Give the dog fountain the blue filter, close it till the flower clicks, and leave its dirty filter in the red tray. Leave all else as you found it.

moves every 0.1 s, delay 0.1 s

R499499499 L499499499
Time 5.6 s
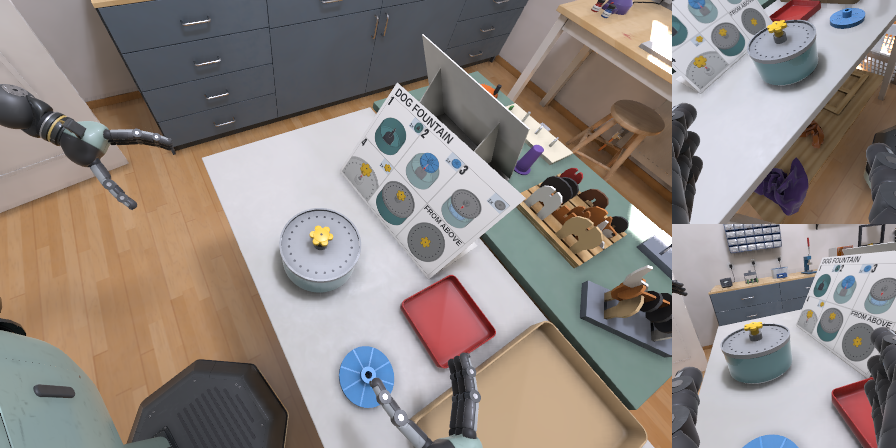C560 R545639258477507597597506523126t500425645i523574647m500574647r477574647e509664146 L411638356585549482463532412126t500576645i523426647m500426647r477426647e309577301

R499498499 L499497499
R499494499e500494500 L499494499e500494500
R500488499e500488500 L500488499e500488500
R500483499e500483500 L500483499e500483501
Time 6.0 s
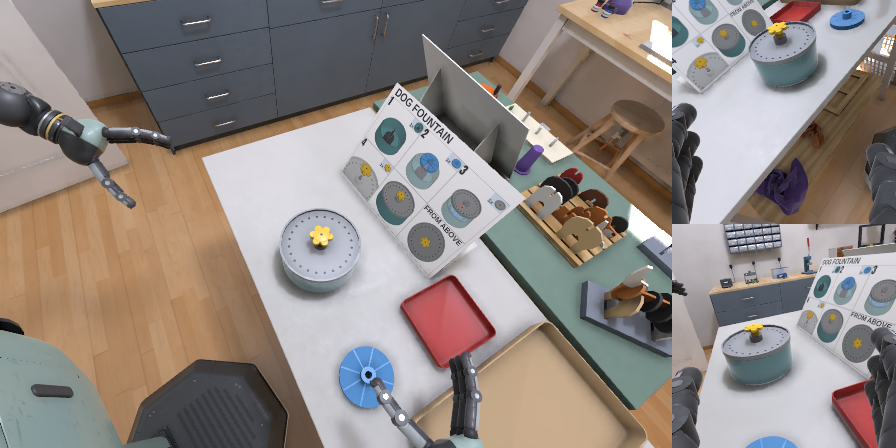C560 R545637258477507597597506523126t500425645i523574647m500574647r477574647e509664146 L411636356585549482463531412126t500576645i523426647m500426647r477426647e309576301

R499479499e500480500 L499479499e500481500
R499474499e501478500 L499474499e500478499
R499474499e502479500 L499474499e500478499
R500477499e501480500 L500477499e500480499
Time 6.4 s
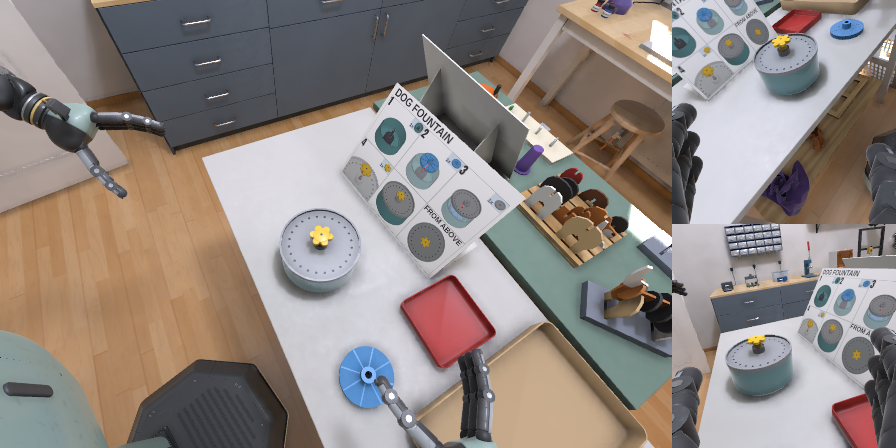C560 R545627258477507597597505523126t500425645i523574647m500574647r477574647e509655146 L411626356585549482463532412126t500576645i523426647m500426647r477426647e309568300

R500481499e500481500 L500480499e500481500
R500481499e500481500 L500481499e500482500
R499480499e499481500 L499481499e500481500
R499480499e499481500 L499480499e500481500
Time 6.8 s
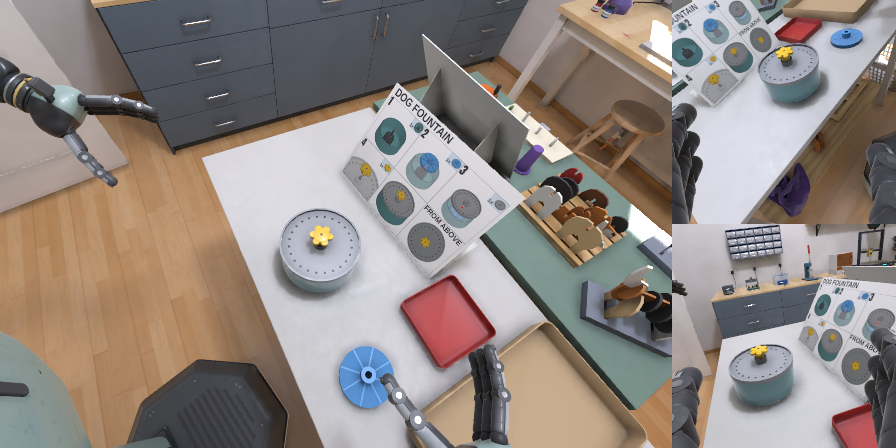C560 R545618258477507597597506523126t500425645i523574647m500574647r477574647e510646146 L411617356585549482463531412126t500576645i523426647m500426647r477426647e309559300

R499480499e499480500 L499480499e500480500
R500479499e500479500 L500479499e500479500
R500479499e500480500 L500478499e500479500
R499480499e500481500 L499480499e500481500
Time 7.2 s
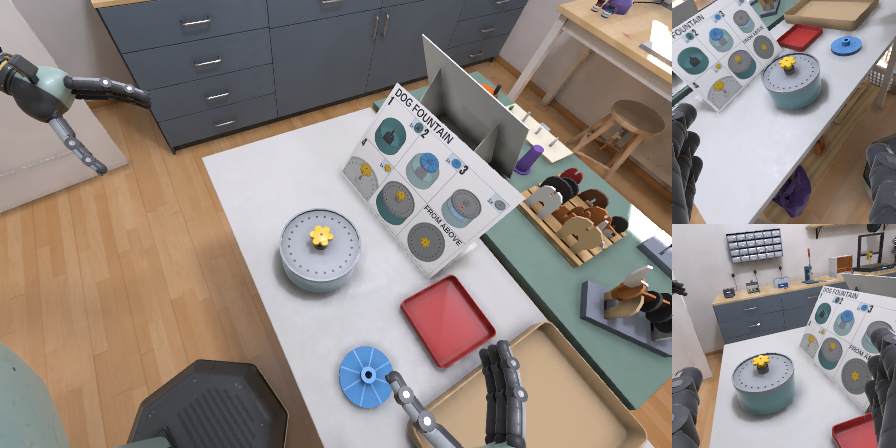C560 R545610258477507597597506523126t500425645i523574647m500574647r477574647e509638146 L411609356585549482464531412126t500576645i523426647m500426647r477426647e309550300

R499480498e499481500 L499481499e500482500
R499480498e499480500 L499480499e500480500
R499479499e500480500 L499479498e500479500
R500479499e500480500 L499479498e500480500
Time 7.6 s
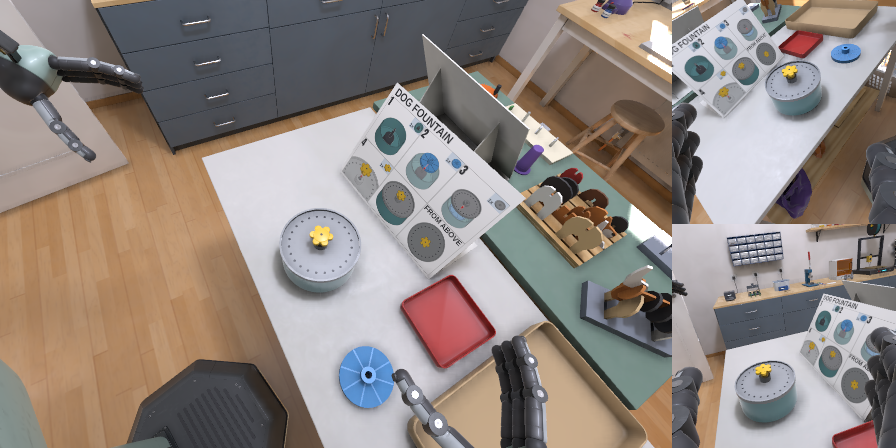C560 R545601258477507597597506523126t500425645i523574647m500574647r477574647e509629146 L411600356585549482463531412126t500576645i523426647m500426647r477426647e309542300

R500479499e500479500 L500479499e500480500
R499479499e500479500 L500479499e500479501
R499481499e499480500 L499480499e500479501
R499485499e497481500 L499484499e500480502
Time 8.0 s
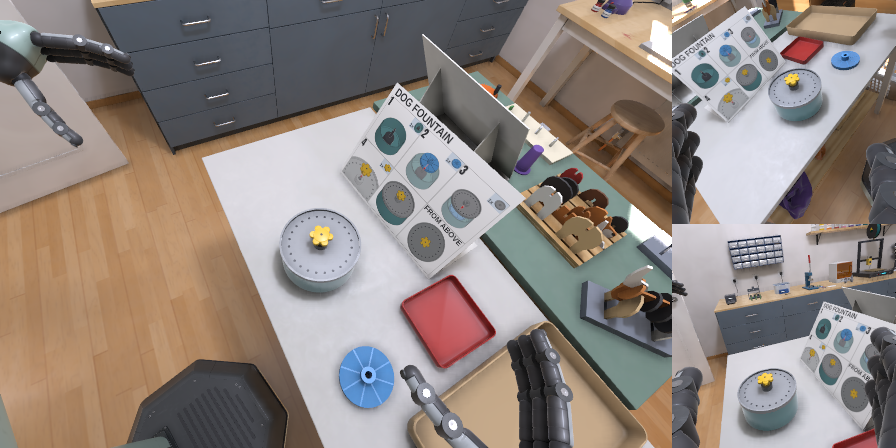C560 R545592258477507597597506523126t500425645i523574647m500574647r477574647e509620146 L411591356585549482463531412126t500576645i523426647m500426647r477426647e309533300

R499491499e498488500 L499491499e500487502
hold
hold
hold
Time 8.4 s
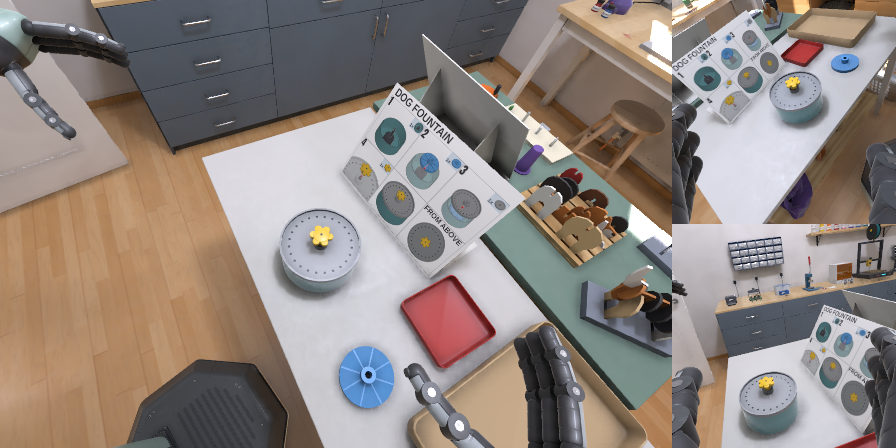C560 R545589258477507597597506523126t500425645i523574647m500574647r477574647e509615146 L411588356585549482463531412126t500576645i523426647m500426647r477426647e309527301

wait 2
Ri500503499r500503499
Ri500511495r500511495
Ri500517491r500517491
Ri500519489r500519489
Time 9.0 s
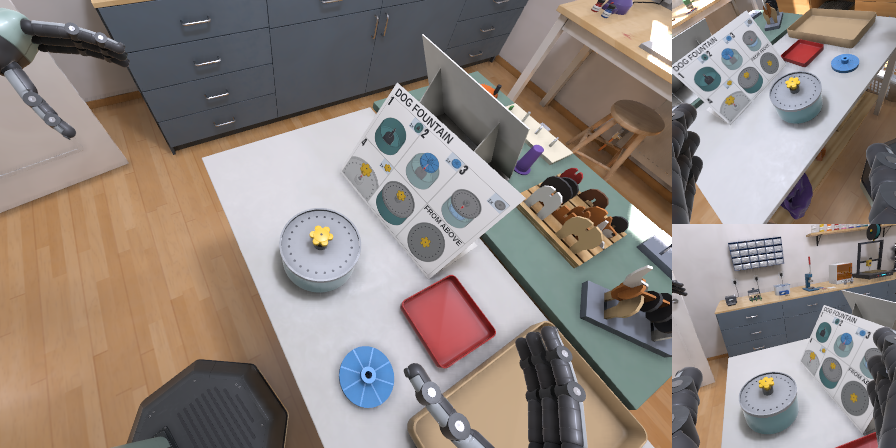C560 R545589258477507597597506523126t500425645i523577645m500574647r477577645e509615146 L411588356585549482463531412126t500576645i523426647m500426647r477426647e309527301

Ri500516489r500516489
Ri500512491r500512491
Ri500508493r500508493
Ri500505496r500505496
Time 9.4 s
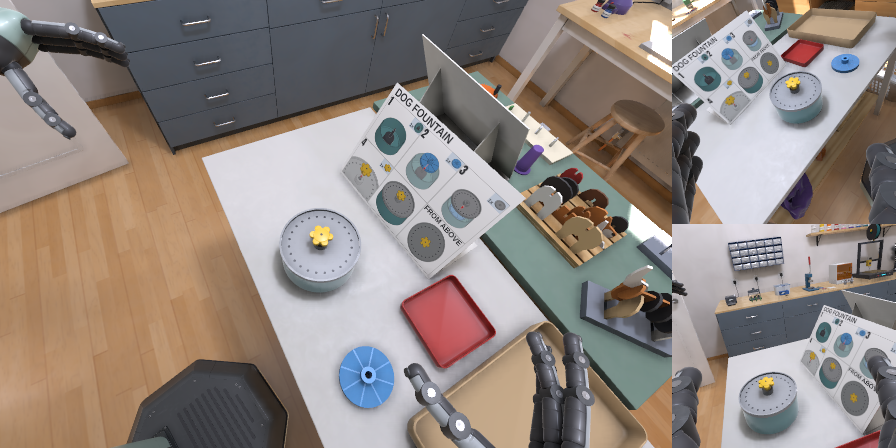C560 R545589258477507597597506523126t500424645i523598633m500574647r477598633e509615146 L411588356585549482463531412126t500576645i523426647m500426647r477426647e309527301

Lt500499500i500502500m500502500r500502500
Lt500501498i500504500m500504500r500504500
Lt500490503i500506501m500517505r500519505
Lt500488504i500507501m500519505r500520505
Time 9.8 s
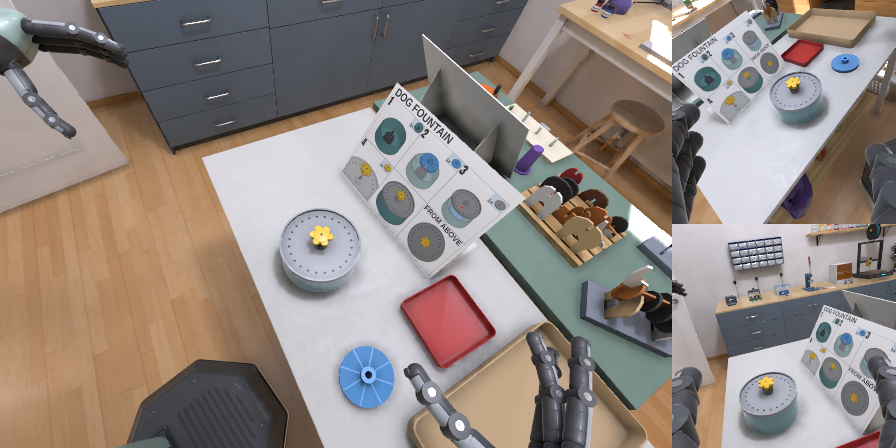C560 R545589258477507597597506523126t500424645i523603629m500574647r477603629e509615146 L411588356585549482463531412126t500575644i523429647m500430647r477430647e309527301

Lt500487504i500508501m500517503r500520504
Lt500490502i500507501m500510501r500520502
Lt500492501i500507500m500507500r500520501
Lt500492500i500507500m500507499r500520499
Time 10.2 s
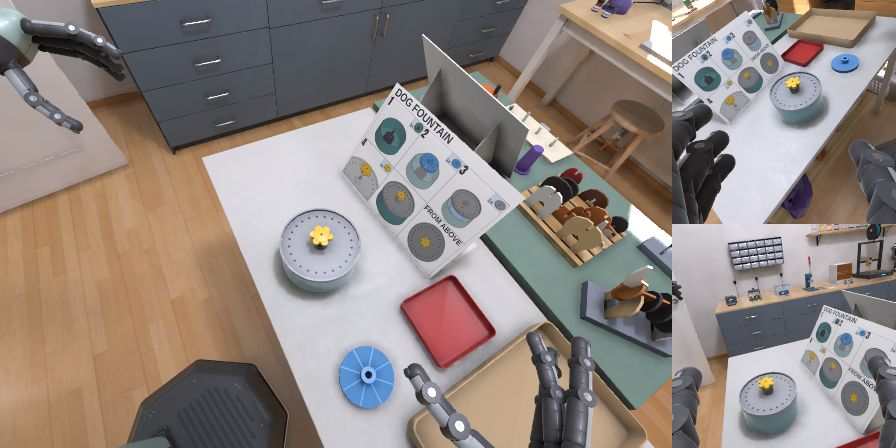C560 R545589258477507597597506523126t500424645i523603629m500574647r477603629e509615146 L411588356585549482463531412096t500562649i523438648m500448651r477455652e309527301

Lt500492500i500506500m500506499r500520498
Lt500491500i500506500m500506499r500520497
Lt500489499i500506499m500506498r500519495
Lt500488498i500506499m500506498r500519494
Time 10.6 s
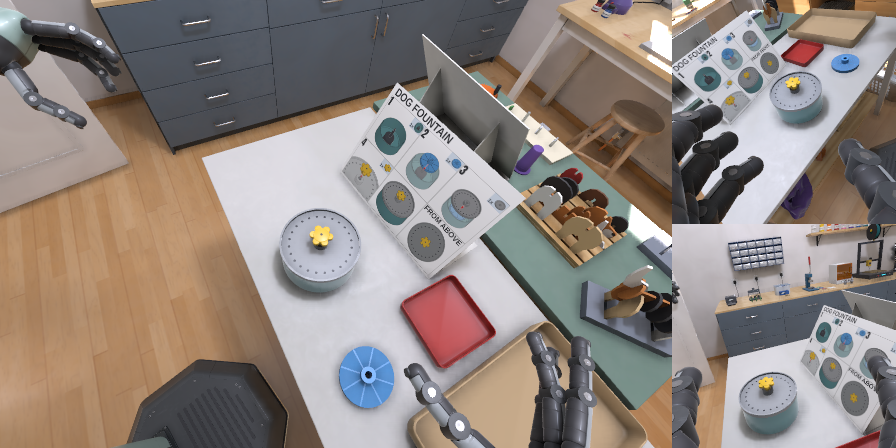C560 R545589258477507597597506523126t500424645i523603629m500574647r477603629e509615146 L411588356585549482463531412079t500553649i523446648m500456650r477480650e309527301

Lt500488497m500506498r500518493
Lt500489497m500506498r500517492
Lr500517491
L499498498r500516490
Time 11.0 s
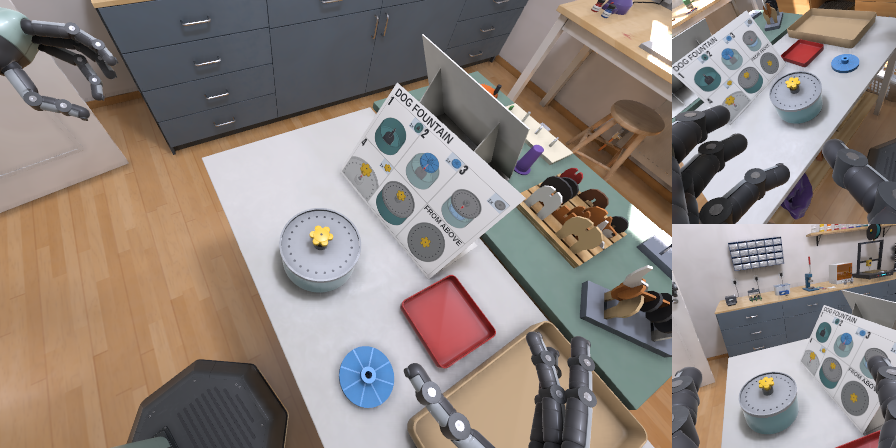C560 R545589258477507597597506523126t500424645i523603629m500574647r477603629e509615146 L411588356585549482463531412057t500539646i523451647m500464647r477501641e309527301

Lr500514490
L499498498r500509492
Lr500506493
Lr500503494
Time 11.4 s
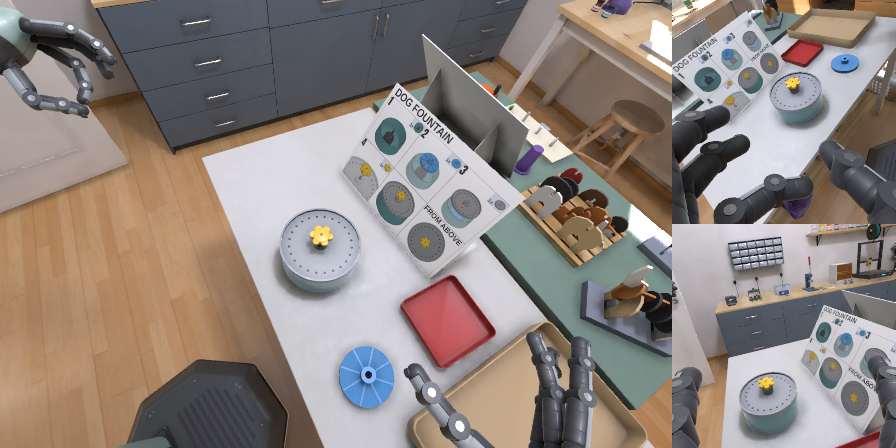C560 R545589258477507597597506523126t500424645i523603629m500574647r477603629e509615146 L411588356585549482463531412054t500537645i523451647m500465647r477517630e309527301

Lr500503494
R498500501t500502500m500498500 L501501499500499500500r500502494
R494506508498499499500t500505500m500495500 L509508503499496501500r500502494
R490513518495499498500t500508500m500492500 L518517507498493502500r500502494
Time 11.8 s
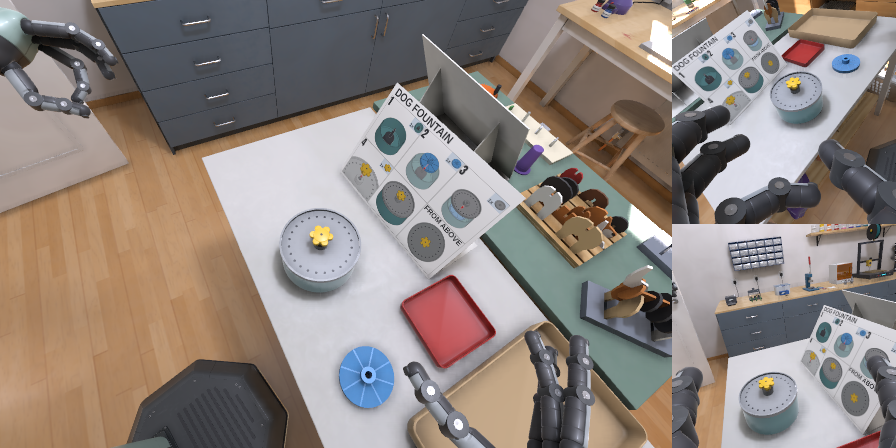C560 R544590259477507597597506523126t500426645i523603629m500572647r477603629e509615146 L412588356585549483465531412053t500537645i523451647m500465647r477520622e309527301

R486519528492498497500t500510500m500490500 L527525511496490502500r500501494
R483523534491498497500t500510500m500490500 L532530514495488503500r500501494
R481526536490498497500t500509500m500490500 L534532515495487503500r500501494
R480526537490497496500t500507499m500489499 L535533514495486503500r500501494
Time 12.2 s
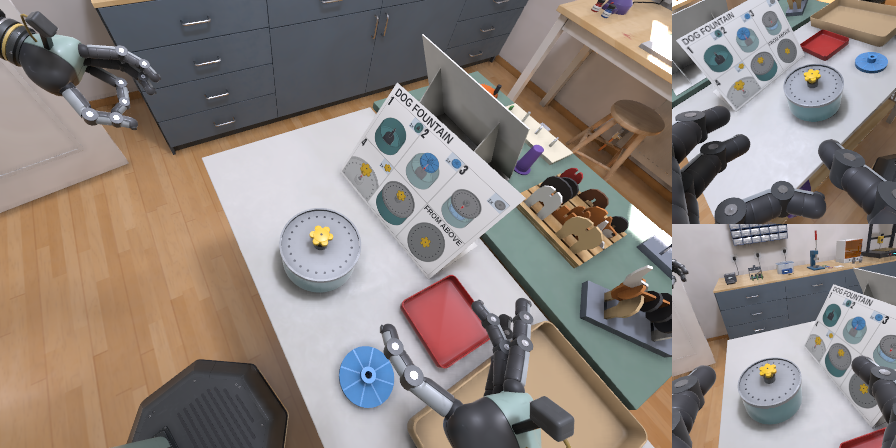C560 R537599272474519595597504526105t500437646i523603629m500560647r477603629e512615151 L424600363585552493477524406053t500537645i523451647m500465647r477522615e311533310

R480526536490497496500t500506499m500489499 L535533514496485504500r500500494
R481526536490498496500t500506500m500489500 L536532514496485504500r500500494
R481526536490498496500t500507500m500490500 L536532515495486503500r500500494
R481525536490498497500t500508500m500489500 L535532515495486503500r500500494
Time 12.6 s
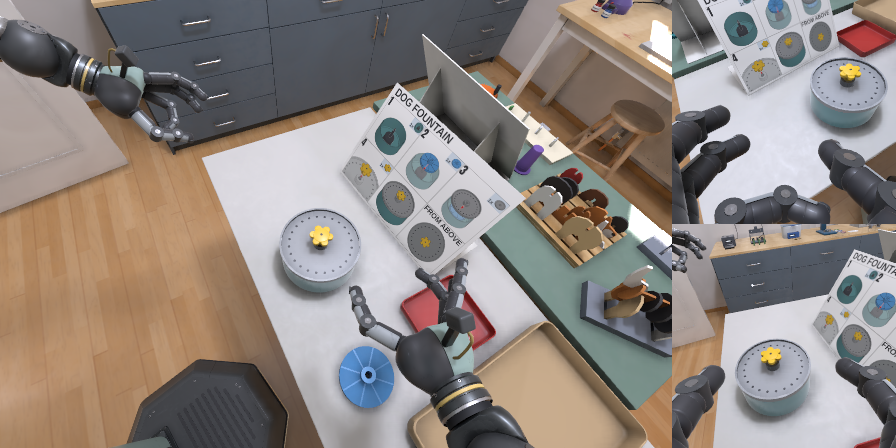C560 R527611288472535589595501530085t500444645i523603629m500547646r477603629e517616163 L440615371583555506497515401053t500537645i523451647m500466647r477523607e319541326

R481525536490498497500t500509500m500489500 L535532515496486504500r500500494
R481526536490497496500t500509499m500495500 L535532514496486504500r500499494
R481526536490497496500t500509500m500496500 L535532514495486504500r500499495
R481524535490498496500t500509500 L534531514496486503500
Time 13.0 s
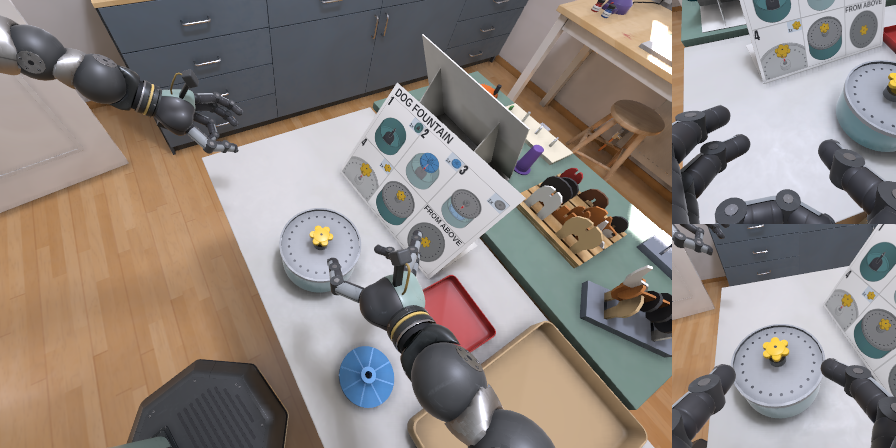C560 R518623305470550582594500534066t500453645i523603629m500537646r477603629e520617179 L455630379578560517516507402053t500537645i523451647m500466647r477522599e332550341

R483521531491498497500t500509500m500498500 L530526512497488503500
R485519528492498497500t500503500i500499501m500493499r500499501 L526523510497489503500
R486518526493499497500i500500501m500499500r500500501 L522518508497491502500e527521510
R485519528493499497500t500502500 L519515506498493502500e520526505
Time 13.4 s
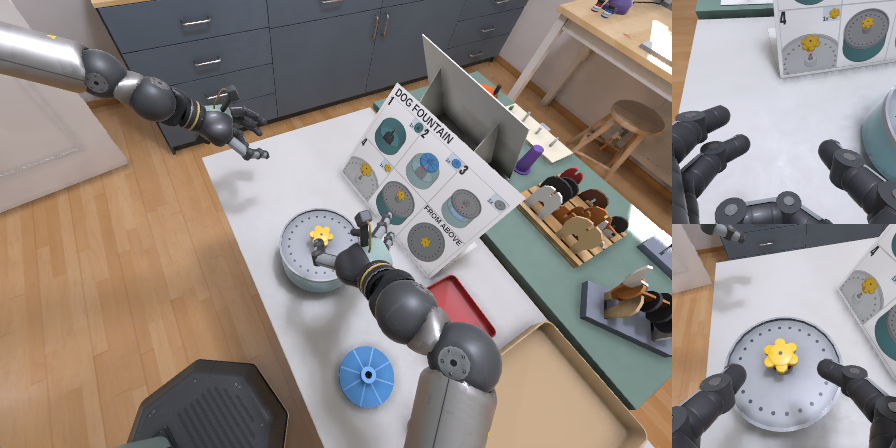C560 R510633319471561573593500537054t500461645i523602629m500532646r477602629e521616196 L468642385572565526533502406053t500537645i523451647m500466647r477522597e347559350

R484519528493498497500t500507499i500499501m500492499r500499501 L513512505499495502500e514526501
R487516524493498498500t500516497i500496503m500478494r500496503 L507506502499497501500e508516500
R491511516495499498500t500502500i500501499m500502500r500501499
R495505506m500510502 L500498498
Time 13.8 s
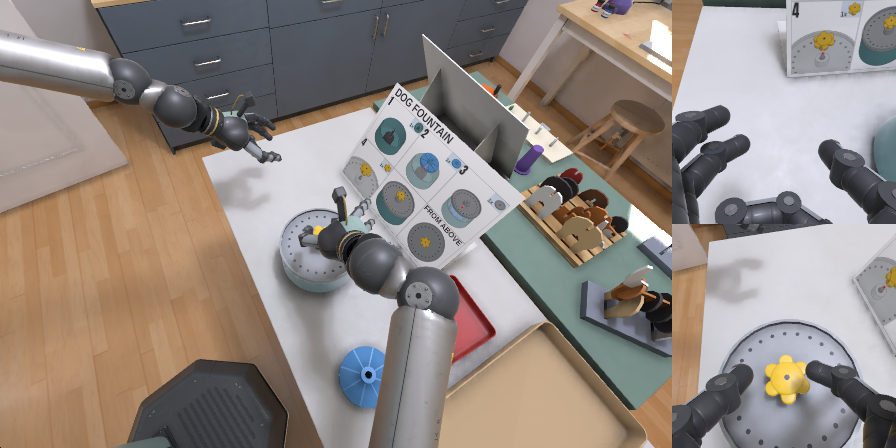C560 R503641330471570566592500540034t500469644i523599632m500520644r477599632e519613210 L472646388569567529539500408053t500537645i523451647m500466647r477522597e353568351

Rt500494501
hold
hold
hold
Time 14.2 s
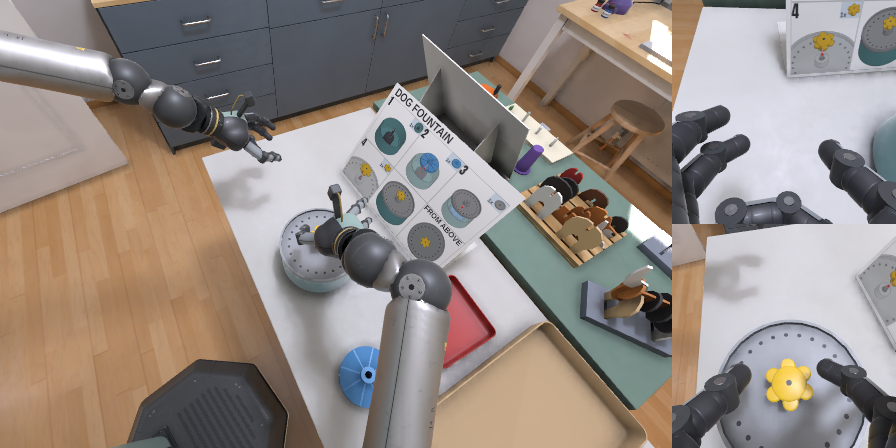C560 R502642331472571565592499540052t500465645i523601631m500534647r477601631e518613213 L472646387569567529539500408053t500537645i523451647m500466647r477522597e353568351

Ri500502498r500502498
hold
hold
R500507498
R501516498
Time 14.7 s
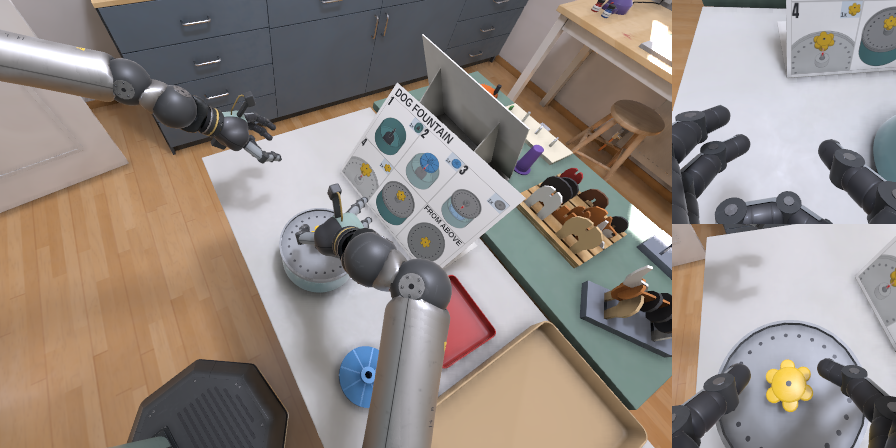C560 R502642331472571565592499540052t500464645i523601631m500534647r477601631e518613213 L472646387569567529539500408053t500537645i523451647m500466647r477522597e353568351

R501521497
R501522497500499501500
R501520498
R501517498
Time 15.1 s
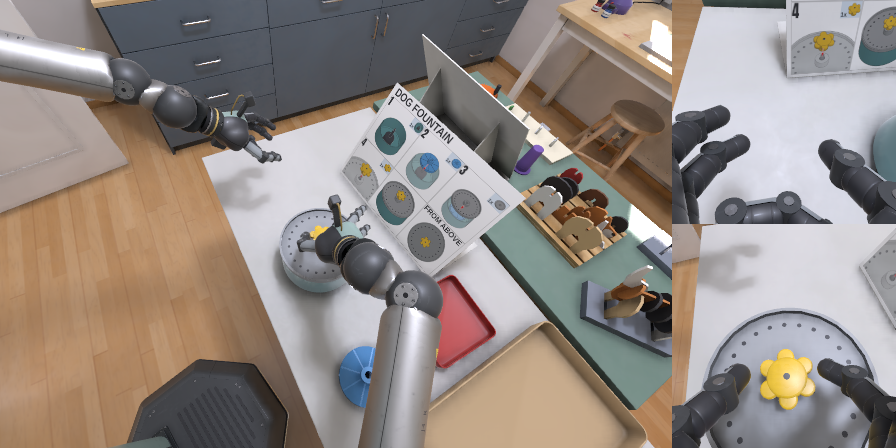C560 R503651331471571565591500541052t500464645i523601631m500534647r477601631e516615211 L472646387569567529539500408053t500537645i523451647m500466647r477522597e353568351

R500509498
hold
hold
hold
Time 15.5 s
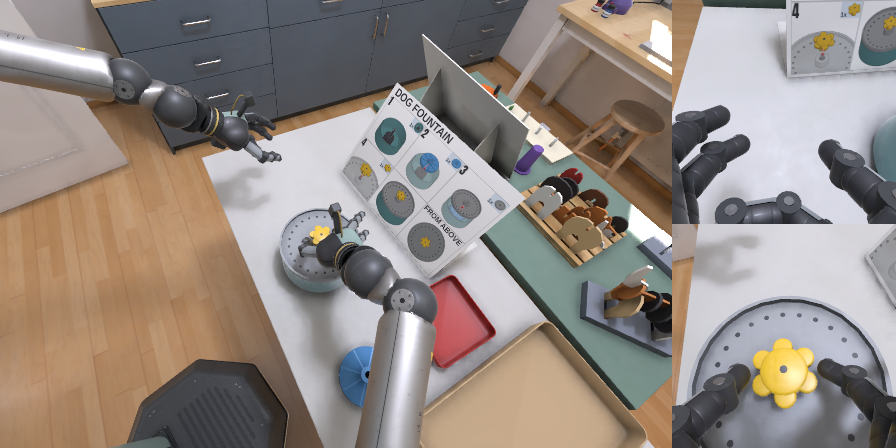C560 R503656330471571564591500541052t500464645i523601631m500534647r477601631e515616210 L472646387569567529539500408053t500537645i523451647m500466647r477522597e353568351

hold
Rt500503500i500502498m500496500r500502498
Rt500507500m500493500
Rt500510500m500490500
Rm500493500
Rt500508498i500501499m500486496r500501499
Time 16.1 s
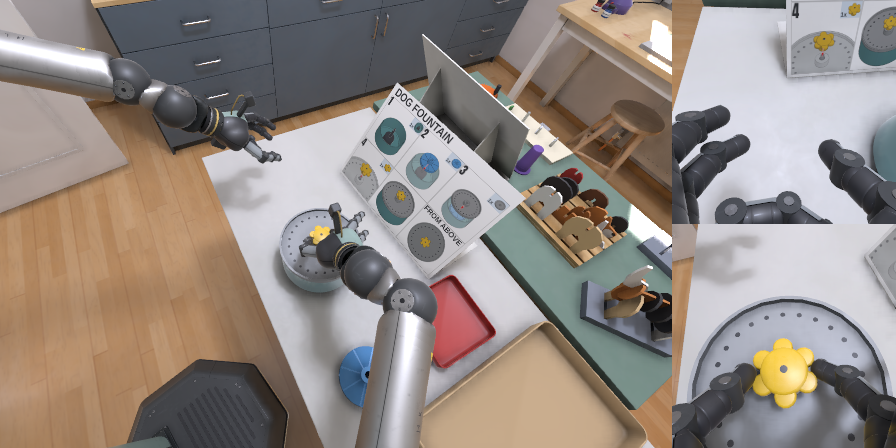C560 R503655330471571564591500541041t500470645i523600632m500528647r477600632e515616210 L472646387569567529539500408053t500537645i523451647m500466647r477522597e353568351

Rt500520493i500499501m500468486r500499501
Rt500531486i500496503m500454474r500496503
Ri500494505m500454475r500494505
Rt500532486i500493505m500454474r500493505
R500498497i500493505r500493505
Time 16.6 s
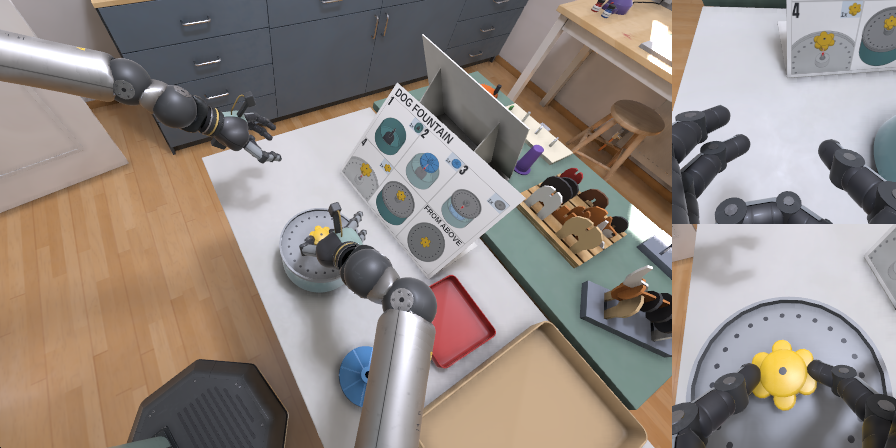C560 R503656331471571565591501541034t500473644i523596635m500525646r477596635e515616210 L472646388569567529539500408053t500537645i523451647m500466647r477522597e353568351

R500497497t500530487m500454474
R500496498i500494504r500494503
R500495498
R500494498r500495503
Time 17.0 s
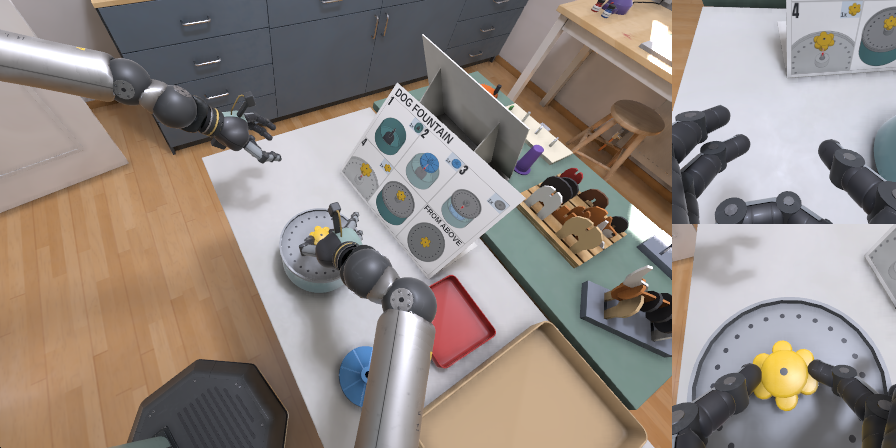C560 R503655331471571564591501541034t500474643i523589640m500526646r477588640e515616210 L472646388569567529539500408053t500537645i523451647m500466647r477522597e353568351

Rr500494503
R500497498t500527489m500456476r500494503
R500496499t500522492i500498501m500463483r500495503
R500495499t500516496i500497502m500471489r500494503 L500499499
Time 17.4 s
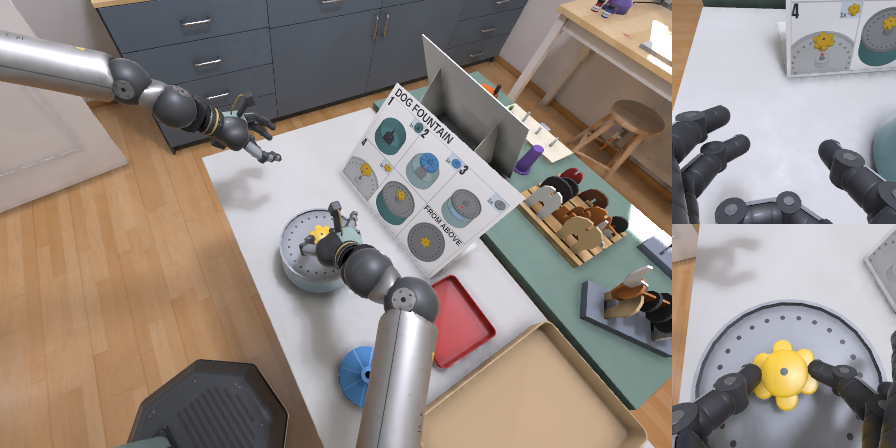C560 R503654330471571565591500541035t500474643i523586642m500526646r477581644e516616210 L472646387569567529539500408053t500537645i523451647m500466647r477522597e353568351

Rt500512497i500498501m500476492r500496502
R500498498i500499500r500499500
Rt500514496i500502498r500500499
Ri500500499
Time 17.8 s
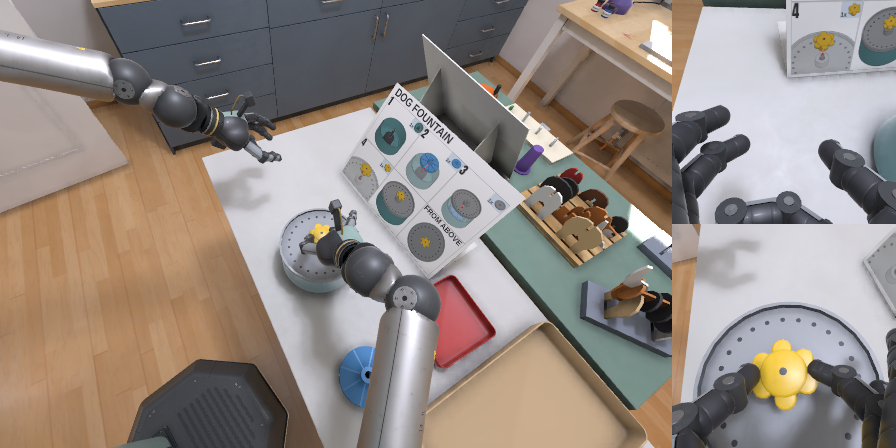C560 R503653330471571564591500541036t500472644i523583644m500526646r477577646e516616210 L472646387569567529539500408053t500537645i523451647m500466647r477522597e353568351

Ri500497501
R499493498i500495502 L502499493
R499483496i500495502 L507500483500501500500
R500481488 L512501472501503500500
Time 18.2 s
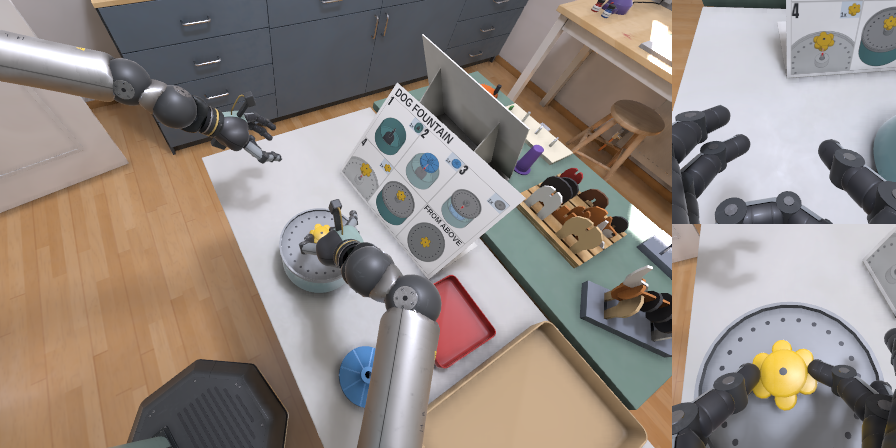C560 R503652330471571565591501541036t500472644i523581644m500526646r477577645e516615210 L473646387569567529539500408053t500537645i523451647m500466647r477522597e353568351

R501486476 L516501462501504500500
R501494464 L519502456500505500500
R501498454 L520502455500505500500
R501505450t500517495m500472489r500501500 L520502455500505500500
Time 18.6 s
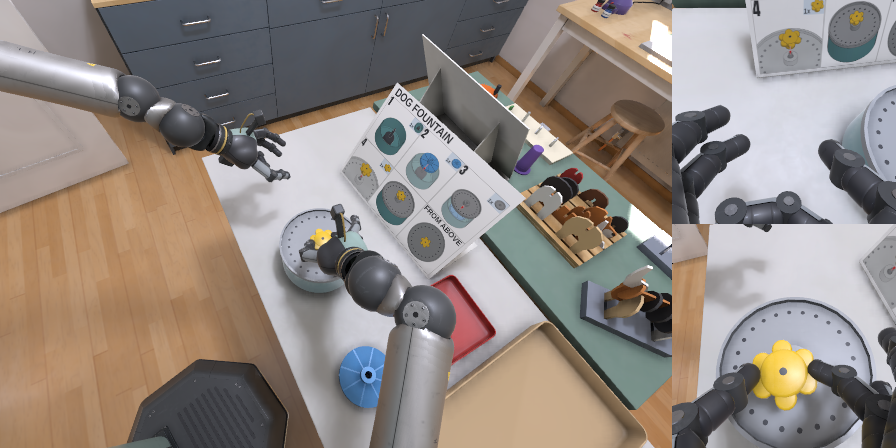C560 R504646321471571565591500541036t500472644i523578645m500526646r477577645e518616203 L480647372570566525534500406053t500537645i523451647m500466647r477522597e356572352

R500514451t500521493m500467486 L520502455500505500500
R500524456500499500500t500524491m500463483 L520502456500505500500e521515501
R501533462t500523492i500499501m500464484r500499500 L520503455500505500500e523516500
R501538469t500517495i500497502m500473490r500497501 L520502457500505500500e523516499
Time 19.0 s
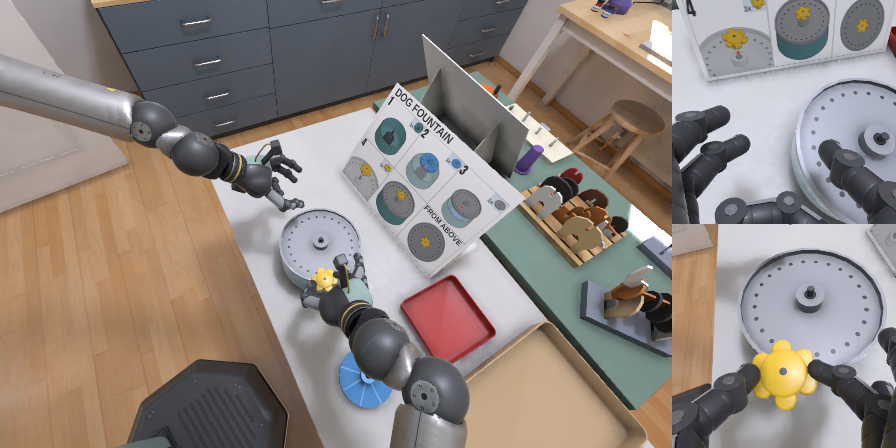C560 R506652301471571565591500541035t500473644i523578645m500525646r477578645e517620183 L490649353572567520526500404053t500537645i523451647m500466647r477522597e364579353

R501541472t500514496i500498501m500477492r500498501 L518503458500505500500e524516498
R501540478500500499500i500499500 L516501465500504499500
R500536487r500501500 L511501473
R499529494 L506501482500502500500
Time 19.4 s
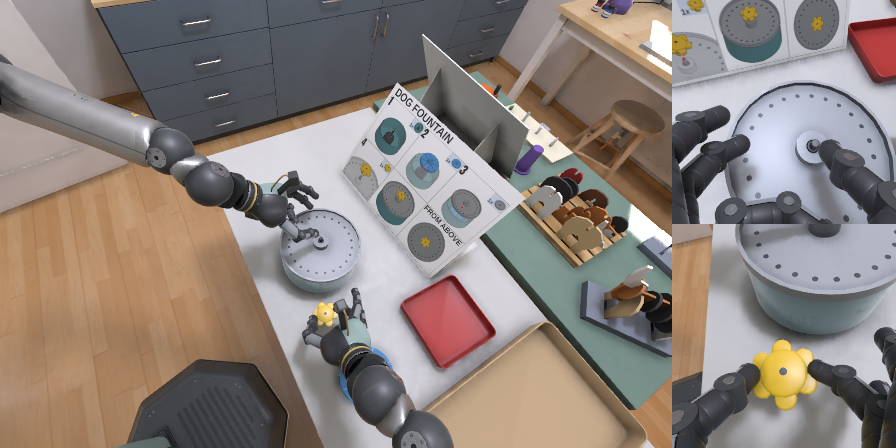C560 R507670289471571565591500541036t500472644i523576646m500526646r477576646e511622170 L499650336573566515520500402053t500537645i523451647m500466647r477522597e373585352

R499521498 L502500492
R500513500
R500510499
R500506499
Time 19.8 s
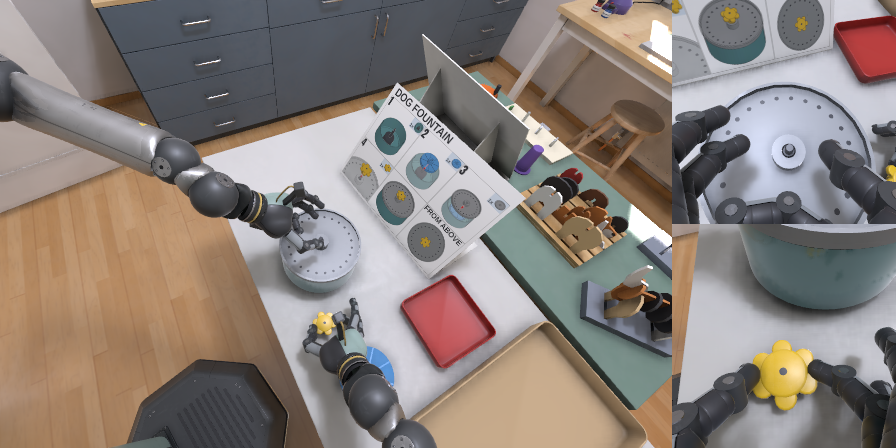C560 R507680288471571565591500541036t500472644i523576646m500526646r477577645e508624169 L501650332574566513518500402053t500537645i523451647m500466647r477522597e376587352

R499502499i500501500
hold
hold
hold
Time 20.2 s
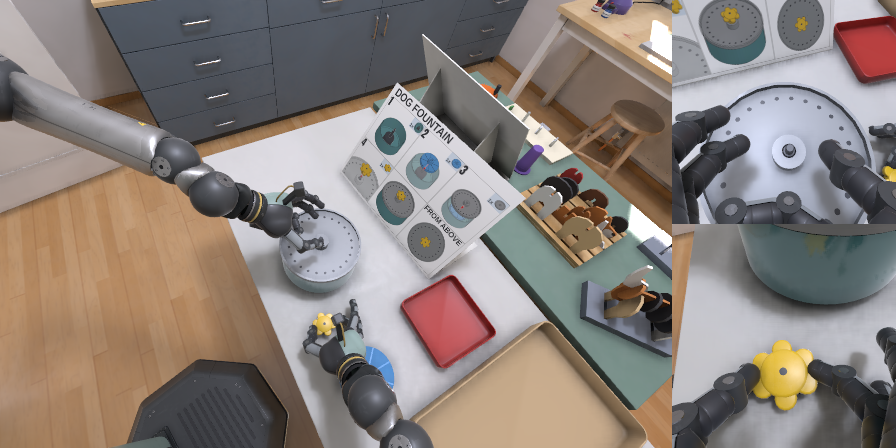C560 R507682288471571565591500541036t500472644i523577645m500526646r477577645e508624169 L501650332574566513518500402053t500537645i523451647m500466647r477522597e376587352

Rt500507499m500488497 L504507498
R500500499t500499500m500499500 L508515497501499500500
Rm500501500 L506519497
L502519498
R499499499t500500499m500501500 L499518499
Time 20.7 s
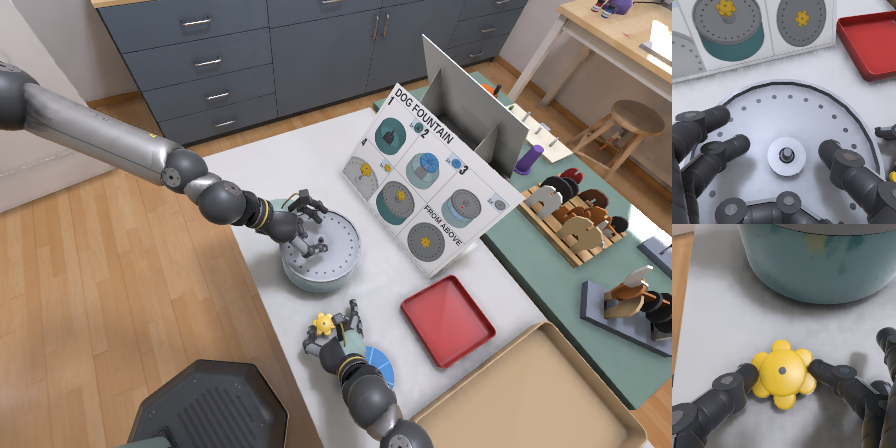C560 R507682288471571565591500541039t500471645i523577645m500527647r477577645e508624169 L504656331573566515519501402053t500537645i523451647m500466647r477522597e379591350

R499498499t500499500m500501500 L499515499e504504498
R499497500t500495500i500502499m500505500r500502499 L499508499e503501499
R500494500t500492501i500513493m500507500r500513493
R499485500i500516491r500514492
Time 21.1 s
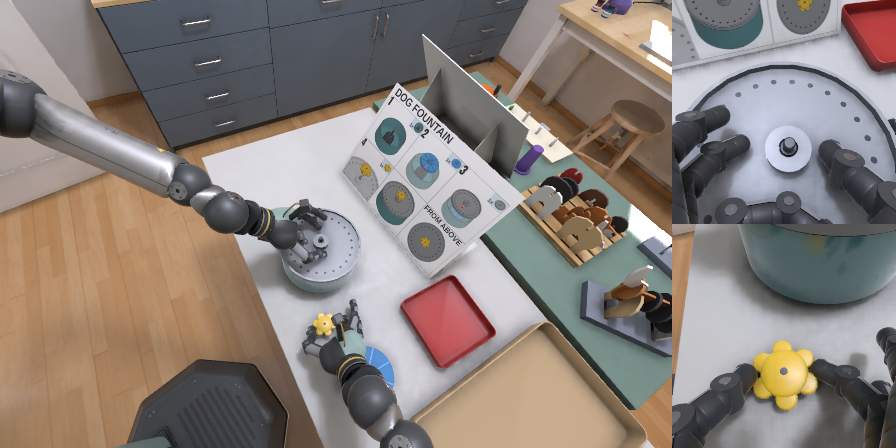C560 R507682288471571564591500541043t500469644i523577645m500529647r477577645e508624169 L504662331573566515519501402053t500537645i523451647m500466647r477522597e379593349

R499476499t500497500i500516490m500503500r500514492
R499473499i500513491r500513491
R499476500i500510492r500511492
R499486500r500508494
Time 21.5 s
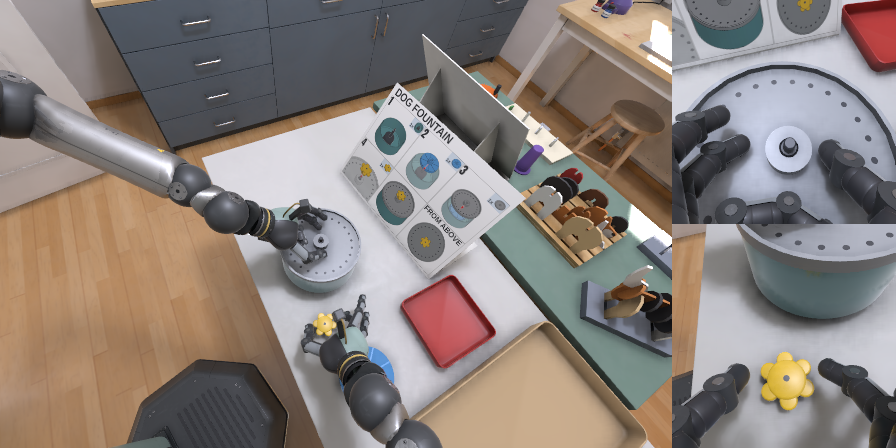C560 R507673288472571565591499541053t500464645i523596635m500535647r477594636e510622168 L504662331573566515519501402053t500537645i523451647m500466647r477522597e379593349

R500495499
Ri500502498r500502498
hold
Ri500495505r500499501
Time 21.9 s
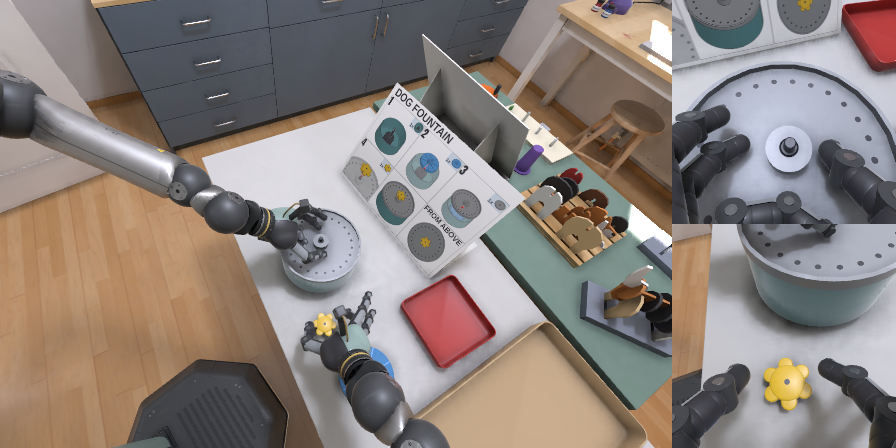C560 R507669288471571565591500541053t500464645i523602629m500535647r477601631e511622168 L504662331573566515519501402053t500537645i523451647m500466647r477522597e379593349

Ri500484512r500493506
Ri500483512r500487509
Ri500485510
Ri500487507r500482511
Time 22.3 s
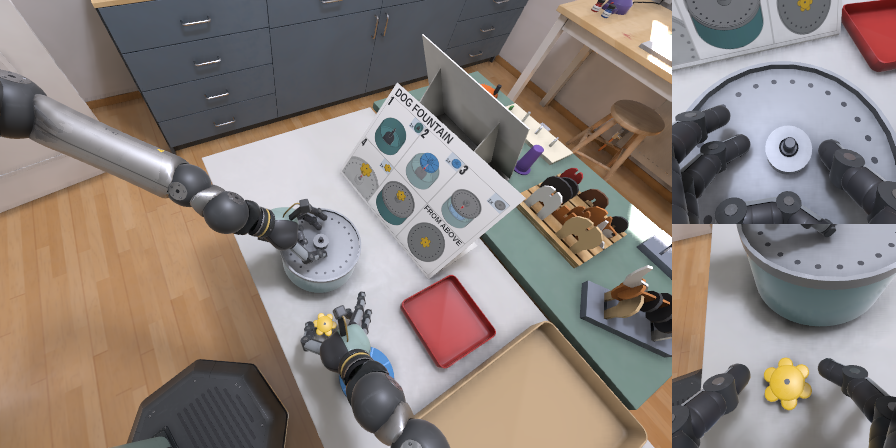C560 R507669288471571565591500541053t500464645i523588640m500535647r477591638e511622168 L504662331573566515519501402053t500537645i523451647m500466647r477522597e379593349

Ri500489505r500481509
Ri500493503r500481509
Ri500494502r500480507
Ri500494501r500480506
